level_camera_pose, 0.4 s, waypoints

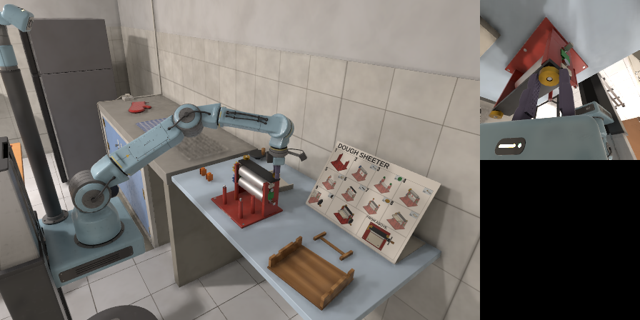R 146 563 1031, 0 100 -1, 7 -1 -100, 29. Base. Camera 752, 0 44 90, 100 -1 0
R537641508500600499507499400029 B500500500

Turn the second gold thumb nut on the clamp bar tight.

R540641509501600499579499439042
